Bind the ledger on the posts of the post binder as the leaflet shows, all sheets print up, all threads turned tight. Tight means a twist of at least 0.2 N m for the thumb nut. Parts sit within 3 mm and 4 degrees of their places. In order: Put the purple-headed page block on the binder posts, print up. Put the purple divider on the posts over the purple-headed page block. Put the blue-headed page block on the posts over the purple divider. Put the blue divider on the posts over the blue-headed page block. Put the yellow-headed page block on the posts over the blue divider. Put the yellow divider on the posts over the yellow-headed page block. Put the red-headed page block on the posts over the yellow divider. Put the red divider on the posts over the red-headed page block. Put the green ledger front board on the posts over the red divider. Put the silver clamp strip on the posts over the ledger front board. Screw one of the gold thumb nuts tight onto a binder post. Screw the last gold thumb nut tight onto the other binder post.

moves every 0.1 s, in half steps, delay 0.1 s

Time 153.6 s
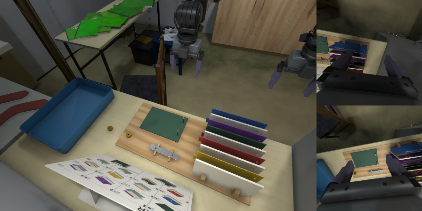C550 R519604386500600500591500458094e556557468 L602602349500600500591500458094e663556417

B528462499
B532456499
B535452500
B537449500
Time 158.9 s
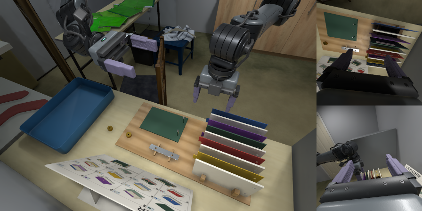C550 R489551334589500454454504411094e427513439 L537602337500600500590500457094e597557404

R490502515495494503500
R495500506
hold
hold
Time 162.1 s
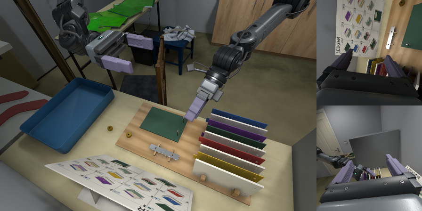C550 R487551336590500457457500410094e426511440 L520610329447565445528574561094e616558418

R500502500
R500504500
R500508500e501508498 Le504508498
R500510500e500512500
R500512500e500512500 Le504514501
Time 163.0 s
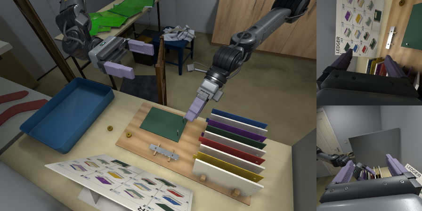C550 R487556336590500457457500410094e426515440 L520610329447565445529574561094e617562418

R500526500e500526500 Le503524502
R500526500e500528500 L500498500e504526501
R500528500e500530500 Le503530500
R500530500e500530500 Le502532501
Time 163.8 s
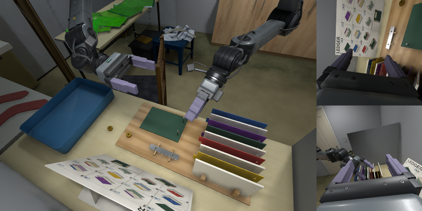C550 R487570336590500457457500410094e426528440 L520610329447565445529574561094e618574418

R500540500e501540498 Le500540497
R500540500e501540498 L498498499e497540498
R500542500e501540498 Le497540498
R500544500e501540498 Le498540496
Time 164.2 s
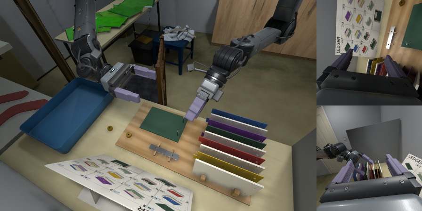C550 R487578336590500457457500410094e426537440 L520609329447565445529574561094e617583417

R500544500e501542498 Le497540495
R500544500e501542498 Le495540496
R500542500e501542498 Le494540495
R500542500e501540498 Le495540493
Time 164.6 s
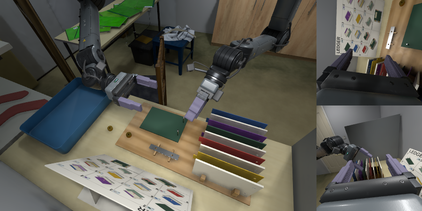C550 R487589336590500457457500410094e426546440 L520609329447565445528574561094e616592416

R500538500e500538500 Le493540492
R500536500e500538500 Le493540492
R500538500e500538500 Le492540491
R500540500e500540500 Le492540491
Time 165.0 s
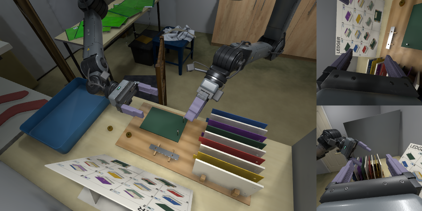C550 R487597336590500457457500410094e427555440 L520609329447565445529574561094e615601415

R500540500e500540500 Le491540488
R500538500e500538500 Le490540487
R500538500e500538500 Le489540489
R500538500e500538500 Le487540487
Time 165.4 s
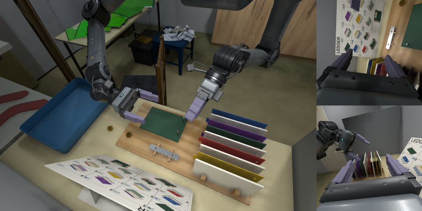C550 R487606336590500457457500410094e427563440 L520609329447565445529574561094e613610412

R500538500e500540500 Le488540486
R500540500e500540500 Le487540484
R500540500e500540500 Le485538483
R500538500e496546502 Le480550480
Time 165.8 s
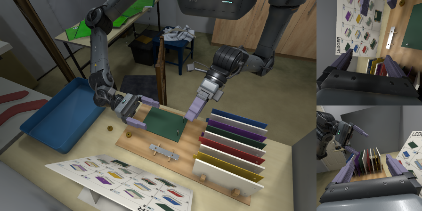C550 R487615336590500457457500410094e427572440 L520609329447565445529574561094e610618409

Re500520500 L500500500e493520492
R500522500e490526500 Le482542484
Re496516499 L500504500500500500500e489522489
R499522502e494520498 Le494532488
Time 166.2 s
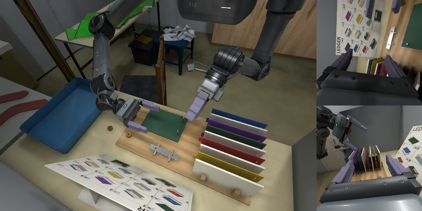C550 R487620336590500457457500410094e427579440 L519609329447565446528574561094e607623406

R502532501e496534499 Le489540481
R503532500498500499500e499538502 Le478538483
R498530499e499536502 Le472536483
R497528500e499534502 Le478532483
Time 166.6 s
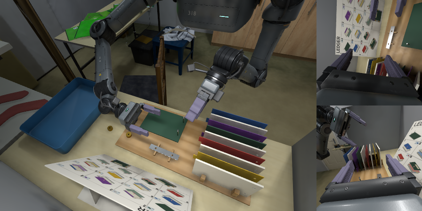C550 R487627336591500457457500409094e426585440 L520610329447565445528574561094e604631403

R500526500e499528502 Le482526484
R502526501e500524500 Le486520486
R500524500e501522498 Le487518487
R500520500e501520498 Le487516490
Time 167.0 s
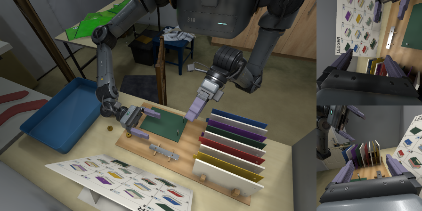C550 R487633337590500457457500410094e426591440 L520609329447565445528574561094e600637399

R500518500e500518500 Le489514491
R500516500e500516500
R500512500e500512500 L500502500
R500508500e500510500 L500502500
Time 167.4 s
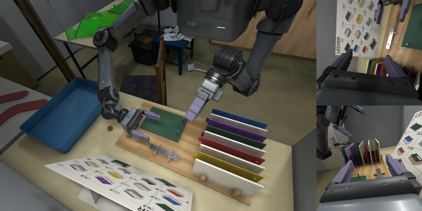C550 R487636337590500457457500410094e426595440 L520609329447565445528574561094e597640397

R500506500e500506500
R500506500e501504498
Re501502498
hold
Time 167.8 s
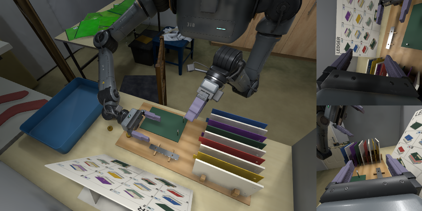C550 R487637336590500457457500410094e426597440 L520609329447565445528574561094e597641396

hold
R516502492500500500460 L500500500500500500460
R535502484500500500460 L500500500500500500460
R558504472502500501460 L501500498500500500460
R577506464
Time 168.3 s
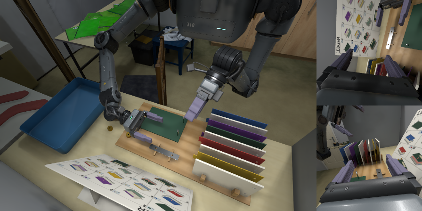C550 R490638335591500457457500409094e427598438 L520609329447565445528574561094e597641396

R582506460500500500500
R581510462500500500460 L500502500500502500460
R576512465500500500460 L499502502500502500460
R568514469500500500463 L499500502500500500460
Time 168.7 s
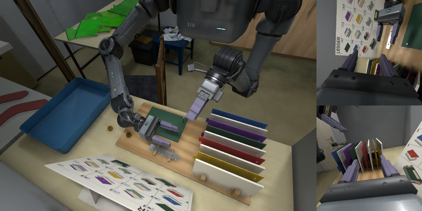C550 R508639327591500458458500409055e435602429 L520610329447565446529574560057e596641397

R550514476 L500500500500500500460
R531510484 L501500498500500500460
R512506494 L499500502500500500463
R503502500 L499500502
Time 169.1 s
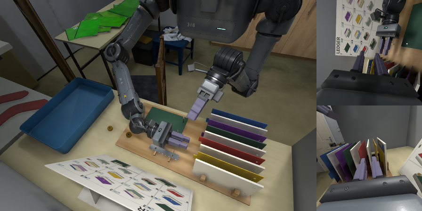C550 R520642321591500458458500409018e442605422 L520610329447565446529574560023e596641397

hold
hold
hold
hold
R520500490
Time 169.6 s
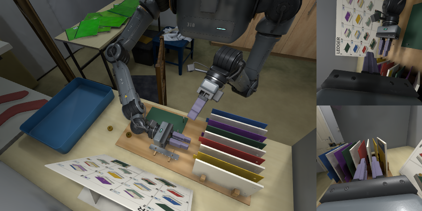C550 R520642321591500458458500409018e442605422 L520610329447565446529574560000e596641397

R545500479
R569500468
R578500462
R572500467
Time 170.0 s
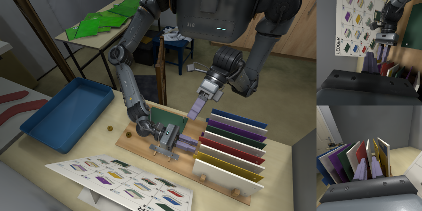C550 R529642317591500458458500409018e448606417 L520610329447565446529574560000e596641397

R553500475
R526500487
R505500497
hold
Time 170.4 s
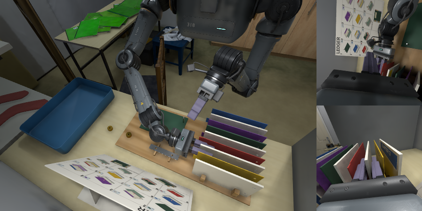C550 R541642312591500458458500409018e456607411 L520610329447565446529574560000e596641397

R500500500500500500481
hold
hold
hold
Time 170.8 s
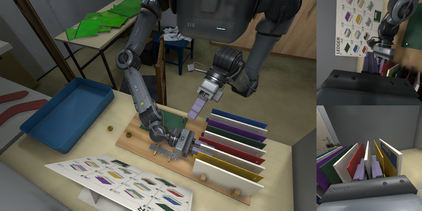C550 R541642311591500458458500409018e457607411 L520610329447565446529574560000e596641397

hold
hold
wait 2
R496484502
R492464504
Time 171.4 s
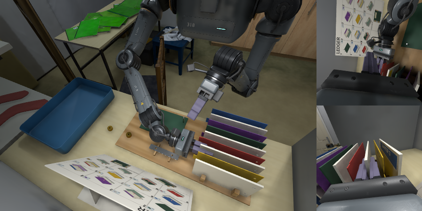C550 R541642312591500458458500409010e457607411 L520610329447565446529574560000e596641397

R481440508500500500500
R470430515
R447442525
R427464534
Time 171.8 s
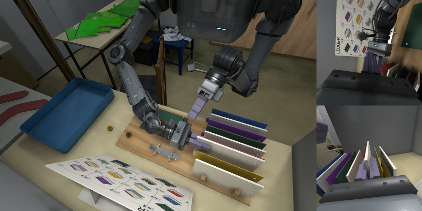C550 R535629314591501458458500409010e448602414 L520610329447565446529574560000e596641397

R414482542502500497500
R407492544505500497500 L500500500
R403496546505500497500
R403496546507500495500
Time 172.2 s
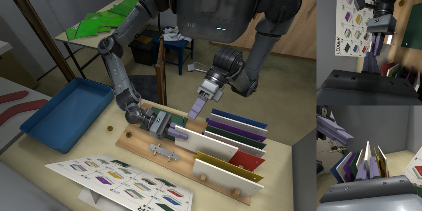C550 R516625323590501457457503410010e435598425 L520610329447565446529574560000e596641397

R404498544507498495500
R407498544507498495500
R418498542512500494500
R435502540517502491500
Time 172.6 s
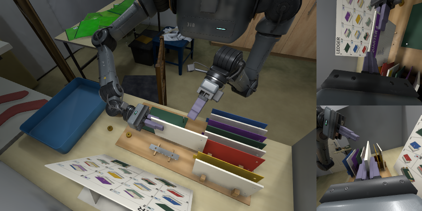C550 R494625333591501458458510410010e426594437 L520610329447565446529574560000e596641397

R456504537526502487500
R473506535531502486500
R480504532534502486500
R480504532535502484500
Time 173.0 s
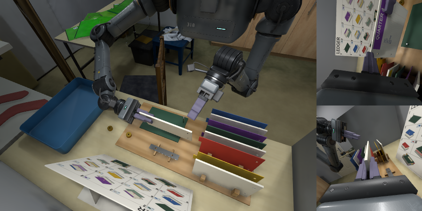C550 R485626341590502457458532415010e421592447 L520610329447565446529574560000e596641397

R480506532534502483500
R480508532534500483500
R484510530535500484500
R487514526535502484500
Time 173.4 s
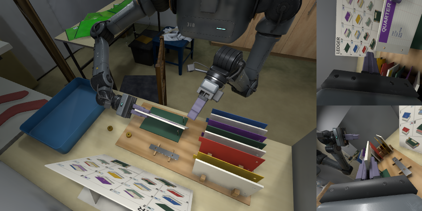C550 R481627349590503456463559428010e420592454 L520610329447565446529574560000e596641397

R494522521532502485500
R496528518532502485500
R498528516535502484500
R499528517535502484500
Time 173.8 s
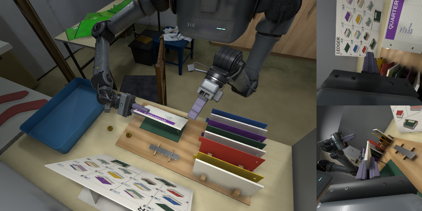C550 R479633353590505456470579447010e420593459 L520610329447565446529574560000e596641397

R500528516535502484500
R500530516535502484500
R500530516534502483500
R499530517534502483500
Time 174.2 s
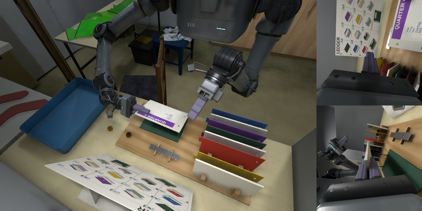C550 R479639357590506456480594472010e420596461 L520610329447565446529574560000e596641397

R498528516534500486500
R498528516534500486500
R499528512527502488500
R500530510517502491500
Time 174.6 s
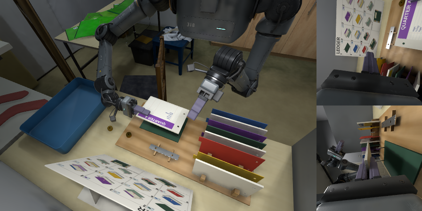C550 R479646361590508457490599497010e422598462 L520610329447565446529574560000e596641397

R501524506509500495500
R502516501
hold
hold
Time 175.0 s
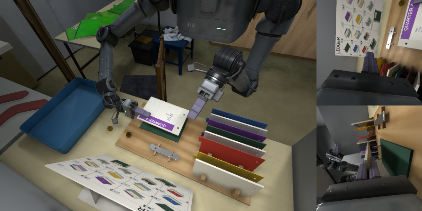C550 R479651362590508457493600503010e423600461 L520610329447565446529574560000e596641397

R500500500
R500500500501500498500
hold
hold
R500502500
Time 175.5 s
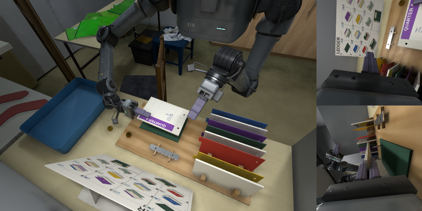C550 R479651361590508457493600504010e423600461 L520610329447565446529574560000e596641397

R500506500
R498512499
R498518499
R500520500
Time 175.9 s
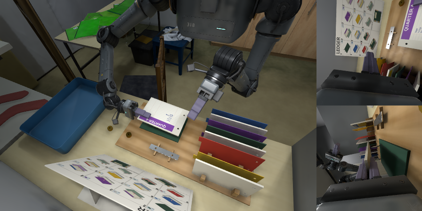C550 R479652361590508457493600504010e423601460 L520610329447565446529574560000e596641397

R502522501500500500500
R500524500503500505500
R500522500505500509500
R501518498504500511500
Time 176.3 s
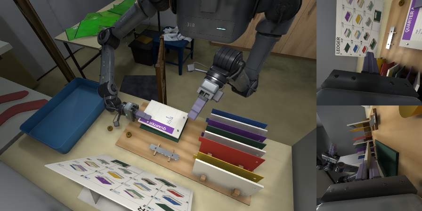C550 R479657362590510458491600505010e424602458 L520610329447565446529574560000e596641397

R501516498504500508500
R500508500503500505500
hold
hold
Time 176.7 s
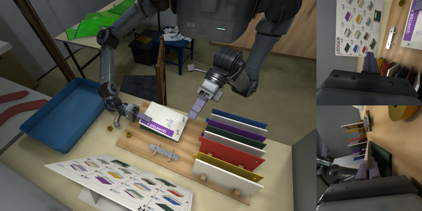C550 R479661361589517458485599508010e424601457 L520610329447565446529574560000e596641397

hold
R500500500500500500532
hold
hold
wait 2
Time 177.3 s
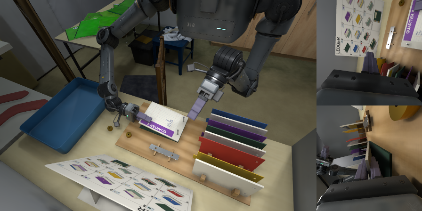C550 R479661361589518458484598508021e423601458 L520610329447565446529574560000e596641397

hold
hold
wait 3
R488500506502500504500
R476500511504500508500
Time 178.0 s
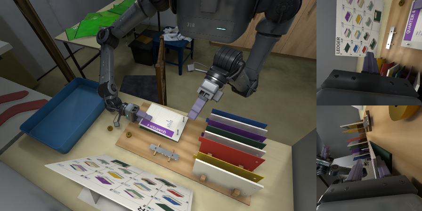C550 R479661361589517458484598508042e424601458 L520610329447565446529574560000e596641397

R460498519506500515500
R450496524508500522500
R455482521503498522500
R470468515495496519477
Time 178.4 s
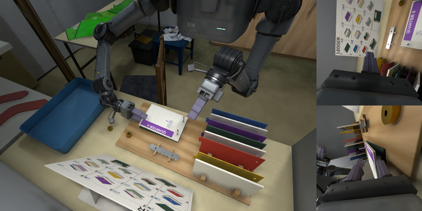C550 R471660365586529459474596512042e420595461 L520610329447565446529574560000e596641397

R498458503483496515500
R522456492473494512500
R540462488467494510500
R550466486465494508500
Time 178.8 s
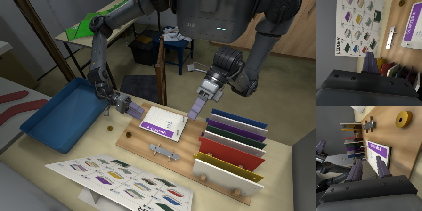C550 R470652366584535458462592500042e417589465 L520610329447565446529574560000e596641397

R552470485465494508500
R551470484465492508500
R551470484465492508500
R551470484467494507500
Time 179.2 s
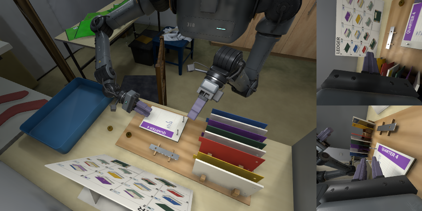C550 R481645363584528454456586473019e417590466 L520610329447565446529574560000e596641397

R552476485467494507500
R551482487465494508500
R550490488465494508500
R550496488467492510500
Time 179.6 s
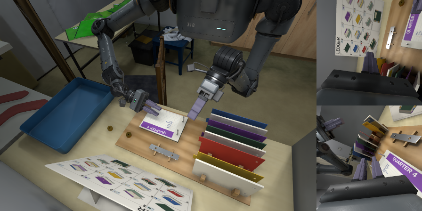C550 R492640360585521451453573450019e419592464 L520610329447565446529574560000e596641397

R550500488467492510500
R548500487465494508500
R550502488465494508500
R549500490465494508500
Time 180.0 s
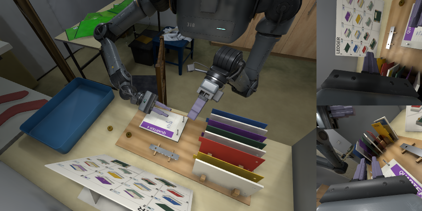C550 R504639357586514452452553430019e421597460 L520610329447565446529574560000e596641397

R549498490465494508500
R550500488467492510500
R551502487468492508500
R552502485468494508500
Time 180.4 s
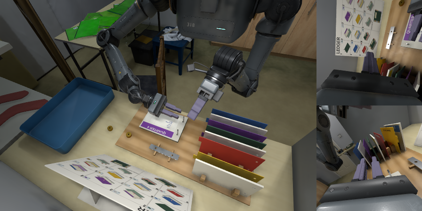C550 R515639355588507454454530416019e425602453 L520610329447565446529574560000e596641397

R559508483469494506500
R561512477472496506500
R553512478479496507500
R536508483486498504500
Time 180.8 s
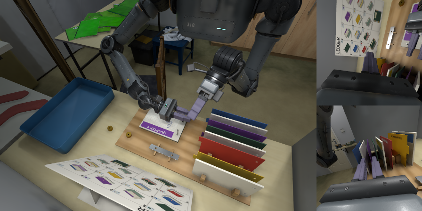C550 R528641351590501457457507410019e431608445 L520610329447565446529574560000e596641397

R515504491
R503504500
R499502502
hold
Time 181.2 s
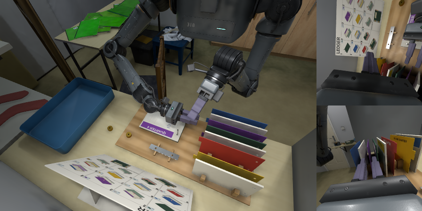C550 R533642348590500457457500410019e434609441 L520610329447565446529574560000e596641397

R504500498
R521500489
R545500479
R566500468
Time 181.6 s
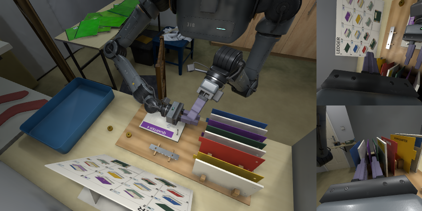C550 R534642347590500457457500410019e435610440 L519610329447565446529574560000e596641397

R578500462
R570500466
R553500475
R527500488
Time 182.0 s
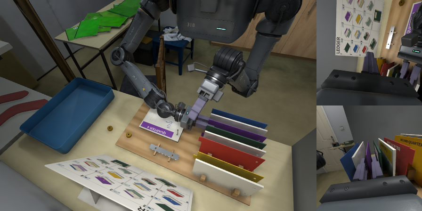C550 R550642340591500458458500409019e445614430 L520610329447565446529574560000e596641397

hold
hold
R498500499500500500481
hold
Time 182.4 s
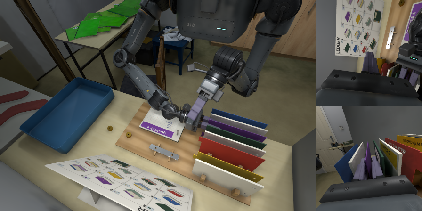C550 R553642339590500457457500410019e447615428 L520610329447565446529574560000e596641397

hold
hold
hold
hold
